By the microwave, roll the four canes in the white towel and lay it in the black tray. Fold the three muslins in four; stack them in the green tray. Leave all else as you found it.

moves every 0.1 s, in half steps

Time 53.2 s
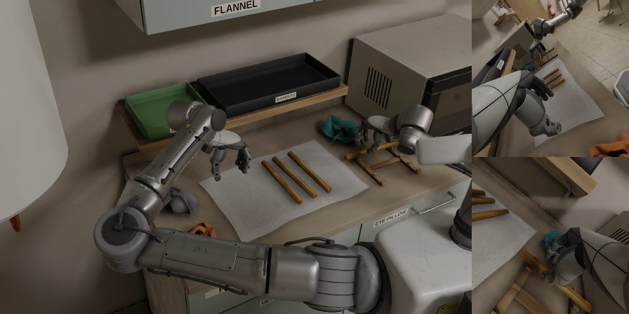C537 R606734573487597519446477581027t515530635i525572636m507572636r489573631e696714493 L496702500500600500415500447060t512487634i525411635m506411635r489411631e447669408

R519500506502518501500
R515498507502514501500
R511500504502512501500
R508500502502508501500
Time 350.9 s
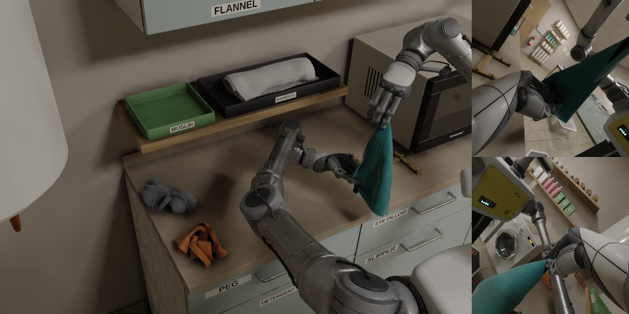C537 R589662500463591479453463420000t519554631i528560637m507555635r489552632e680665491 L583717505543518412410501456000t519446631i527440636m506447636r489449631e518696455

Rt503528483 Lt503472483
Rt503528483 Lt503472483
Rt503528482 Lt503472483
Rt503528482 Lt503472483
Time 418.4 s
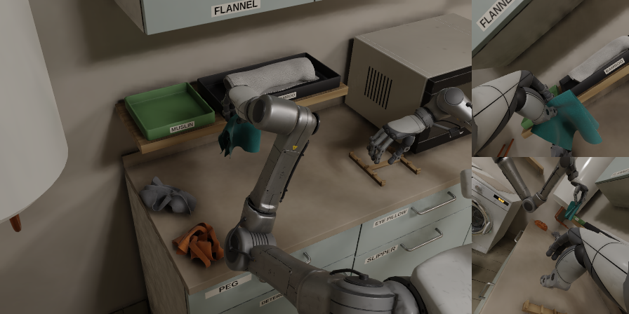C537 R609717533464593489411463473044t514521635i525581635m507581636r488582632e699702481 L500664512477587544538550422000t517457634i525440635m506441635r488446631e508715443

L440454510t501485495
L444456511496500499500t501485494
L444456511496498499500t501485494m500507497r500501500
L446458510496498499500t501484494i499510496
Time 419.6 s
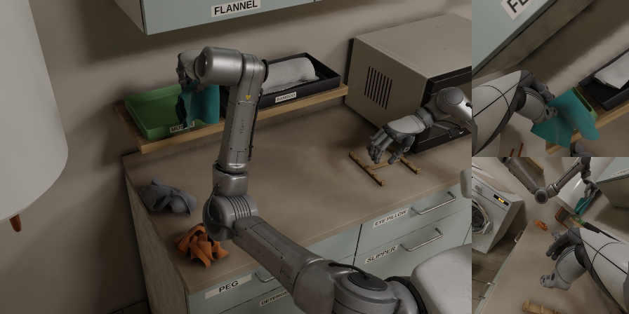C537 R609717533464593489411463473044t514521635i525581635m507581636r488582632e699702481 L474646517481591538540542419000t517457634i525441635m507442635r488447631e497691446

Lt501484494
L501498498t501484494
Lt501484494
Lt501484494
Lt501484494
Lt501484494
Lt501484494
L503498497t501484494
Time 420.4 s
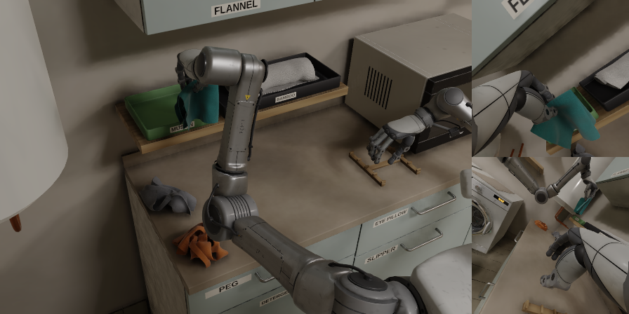C537 R609717533464593489411463473044t514521635i525581635m507581636r488582632e699702481 L474646517481590538540543419000t517457634i525441635m507442635r488447631e497690446

Lt501484494
Lt501484494
Lt501484494
Lt501484494
Lt501484494
L496500499t501484494
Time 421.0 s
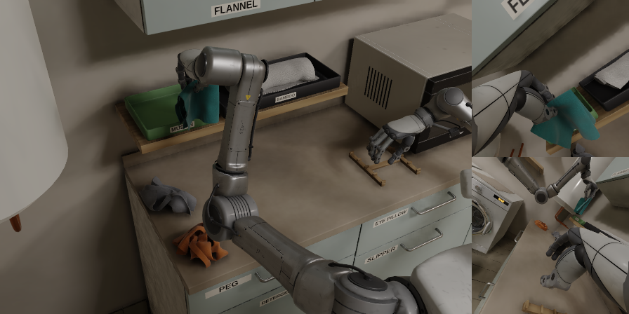C537 R609717533464593489411463473044t514521635i525581635m507581636r488582632e699702481 L474646517481590538540543419000t517457634i525441635m507442635r488447631e497691446

L491506501501500503500t501484494
L484514505t501484494
L479520508504500501500t501484494
L475524511506500502500t501484494
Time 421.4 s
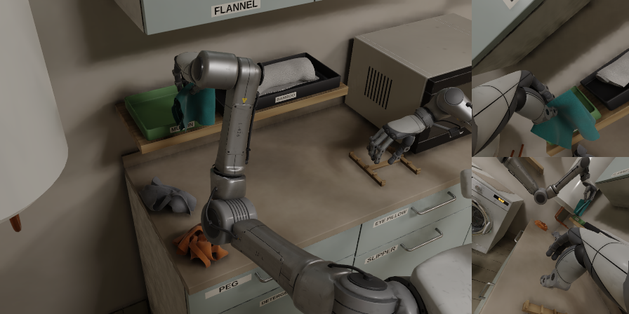C537 R609717533464593489411463473044t514521635i525581635m507581636r488582632e699702481 L471648519480590539540544420000t517457634i525441635m507442635r488447631e496693444

L473526512506500502500t501484494
L472524516506500502500t501484494
L474524517505500504500t501484494
L477522518t501484494
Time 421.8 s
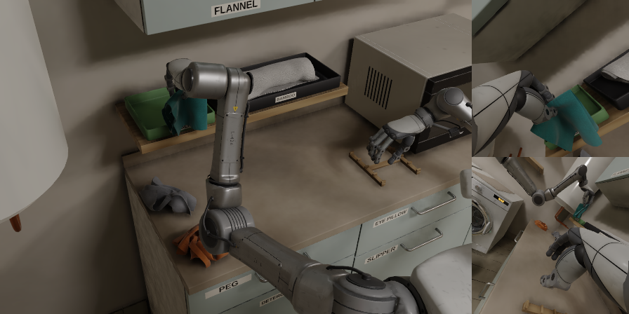C537 R609717533464593489411463473044t514521635i525581635m507581636r488582632e699702481 L466653522479588542539547421000t517457634i525441635m507442635r488447631e494698442

L481520521504500501500t501484494
L484514524t501484494
L486512525t501484494
L485510529t501484494
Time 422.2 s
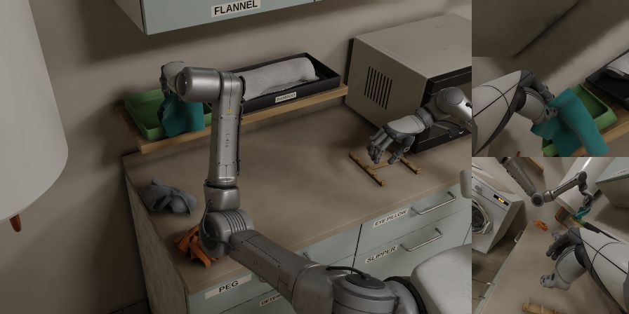C537 R609717533464593489411463473044t514521635i525581635m507581636r488582632e699702481 L461658528478587543539549422000t517457634i525441635m507442635r488447631e494699441

L484510531502500501500t501484494
L483510532t501484494
L483510534t501484494
L483510534501500503500t501484494
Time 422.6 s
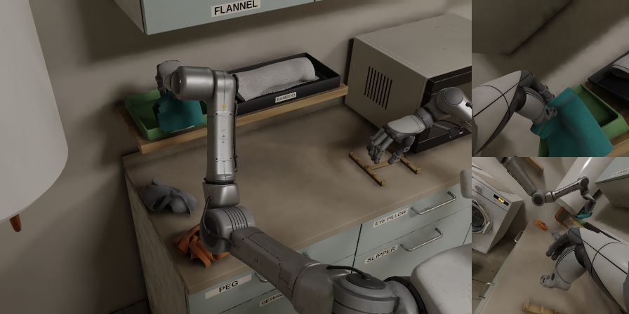C537 R609717533464593489411463473044t514521635i525581635m507581636r488582632e699702481 L457660535478587544539549422000t517457634i525441635m507442635r488447631e495697443

L485508533t501484494
L486506531t501484494
L487504527t501484494
L488504524t501484494
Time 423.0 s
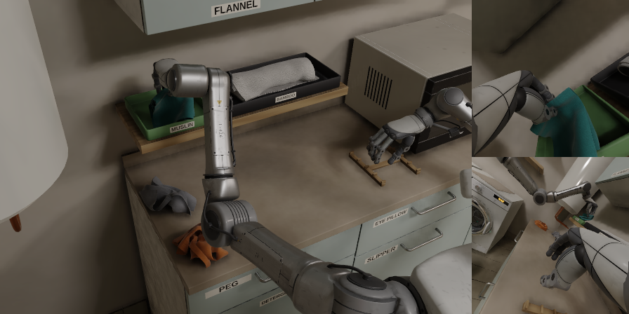C537 R609717533464593489411463473044t514521635i525581635m507581636r488582632e699702481 L454662542478587544539549422000t517457634i525441635m507442635r488447631e496694444

L490504518504500501500t501484494
L494502513t501484494
L496500507t501484494
Lt501484494
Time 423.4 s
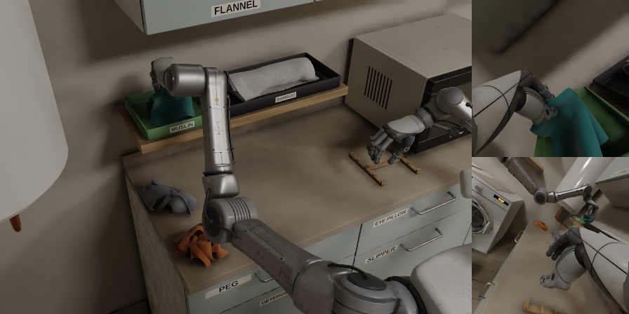C537 R609717533464593489411463473044t514521635i525581635m507581636r488582632e699702481 L452663546477586545538550423000t517457634i525441635m507442635r488447631e496692445

Lt501484494
Lt501484494
Lt501484494
L501498498t501484494
L499502502498500499500t501484494
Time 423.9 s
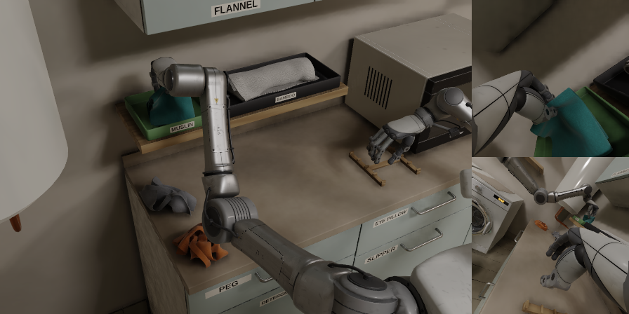C537 R609717533464593489411463473044t514521635i525581635m507581636r488582632e699702481 L451663546477586545538550423000t517457634i525441635m507442635r488447631e496692445

L498506506t501484494
L494510513497500497500t501484494
L490514518495500496500t501484494
L488518519492500498500t501484494
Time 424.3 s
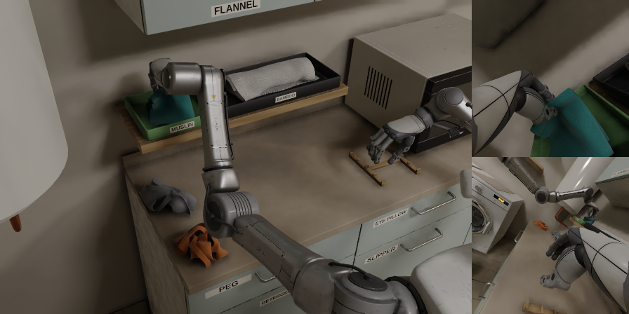C537 R609717533464593489411463473044t514521635i525581635m507581636r488582632e699702481 L450667549479588542539547421000t517457634i525441635m507442635r488447631e497689446

L488520519490498497500t501484494
L488518519493498496500t501484494
L491518516493500496500t501484494
L494518513491500495500t501484494
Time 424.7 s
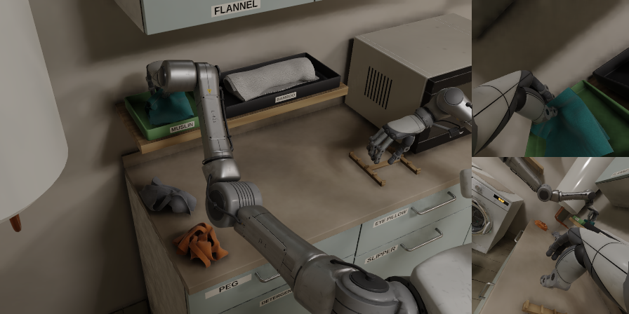C537 R609717533464593489411463473044t514521635i525581635m507581636r488582632e699702481 L447671553481591537541541419000t517457634i525441635m507442635r488447631e499683448

L494516511490500497500t501484494
L495516509489500496500t501484494
L495518509489500494500t501484494
L496516507489500494500t501484494
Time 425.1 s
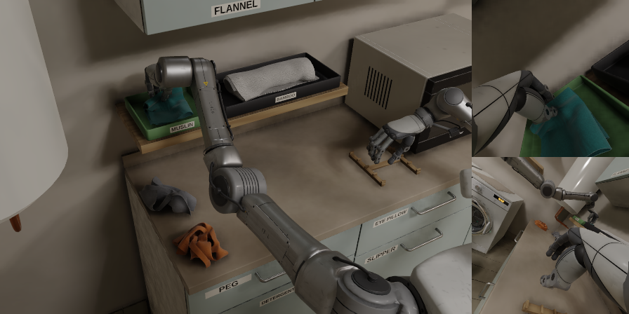C537 R609717533464593489411463473044t514521635i525581635m507581636r488582632e699702481 L446676556486595529543532415000t517457634i525441635m507442635r488447631e501675451

L497514503489500494500t501484494
L498508499493500496500t501484494
L501506498496500499500t501484494
L501502496498500499500t501484494
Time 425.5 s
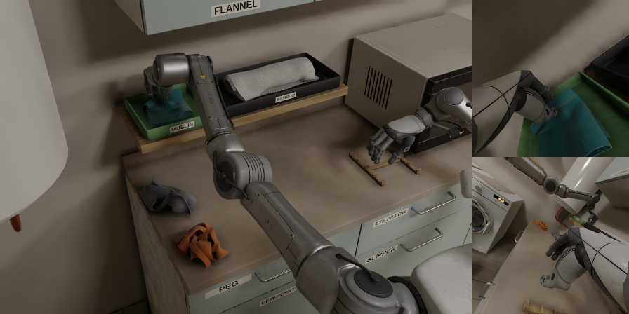C537 R609717532464593489411463473044t514521635i525581635m507581636r488582632e699702481 L445678557488596524543527414000t517457634i525441635m507442635r488447631e504667453

Lt501484494
Lt501484494
Lt501484494
L504500495t501484494
Lt501484494
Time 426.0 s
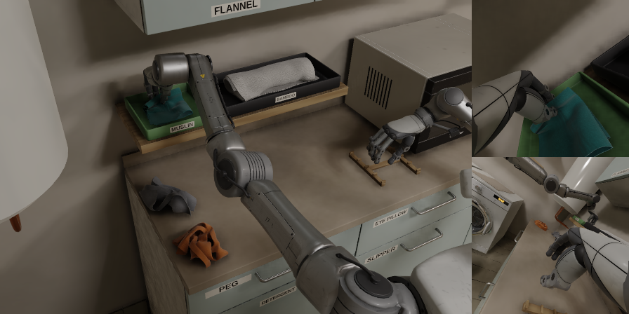C537 R609717533464593489411463473044t514521635i525581635m507581636r488582632e699702481 L445678557488596523543526414000t517457634i525441635m507442635r488447631e504665453

Lt501486495i498508497m499505498r501500500
Lt501492498i499505499m499503499r500497500
L502500494502500501500t499502500i500498500m500497500r500491500
L501498496t499503501i500497500r500494500
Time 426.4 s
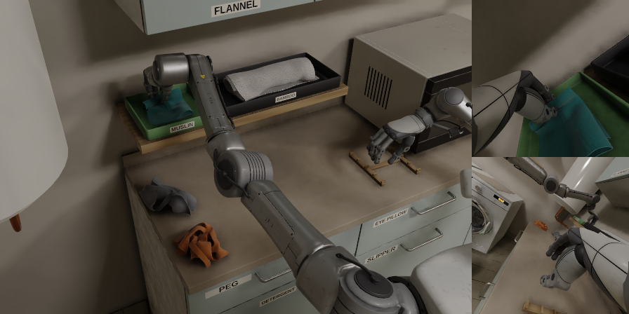C537 R609717533464593489411463473044t514521635i525581635m507581636r488582632e699702481 L445678557488596524543527414001t517458634i525441636m506441636r489443631e504665453

L501498498503500503500t499504500i500496499m500496499r500493500
L503496499505500504500t499504500i500496499m500497499
L503500499i500497500m500497500r500496500
L500498500504500501500
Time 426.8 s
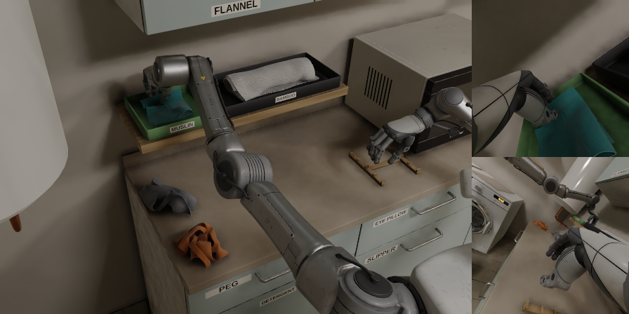C537 R609717533464593489411463473044t514521635i525581635m507581636r488582632e699702481 L444678559486596526543529415011t516463634i525436635m507436635r489436631e504666453

L501498498506500502500t500503500i500497501m500497501r500496500
L503498499506500502500i500497500m500497500
L501498498506500502500t499503500i500497500m500496500r500497500
L500496500505500504500t500502500i500498500r500498500
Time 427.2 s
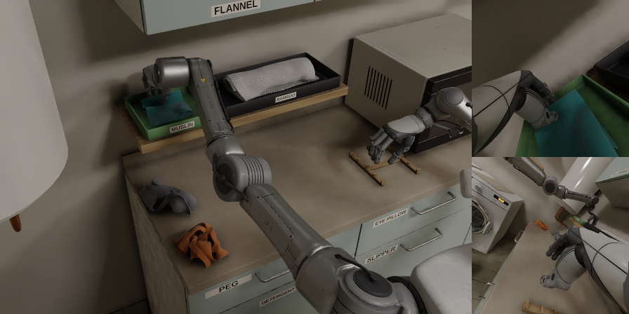C537 R609717533464593489411463473044t514521635i525581635m507581636r488582632e699702481 L444677560485594530542533416017t516466634i525433635m507433635r489432631e503668453

L500496500505500504500t500503500i500498500m500497500r500497500
L502494501506500502500i500498500r500498500
L503496499506500502500t500503500i500497500m500497500r500497500
Lt499505500i500495500m500496500r500495500
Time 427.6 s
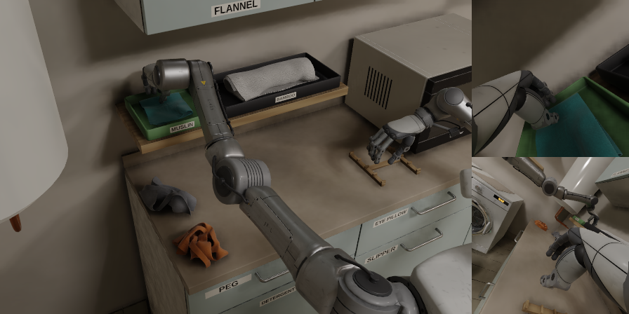C537 R609717533464593489411463473044t514521635i525581635m507581636r488582632e699702481 L443677561483593533542537417022t515468634i525430635m507430635r489430631e503670452

L501498496m500496500r500496500
hold
Lt500501500
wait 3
L504498493
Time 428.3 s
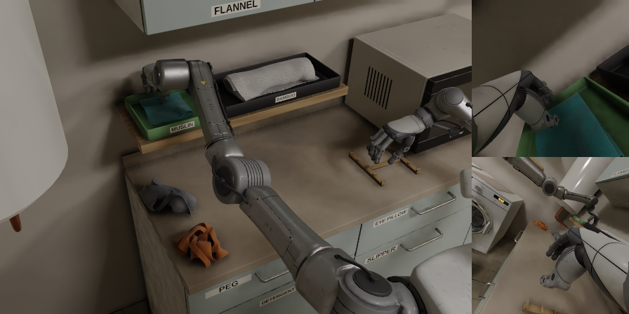C537 R609717533464593489411463473044t514521635i525581635m507581636r488582632e699702481 L443677561483593533542537417030t515473634i525426635m507426635r489426632e503670452

L507498492
hold
hold
hold
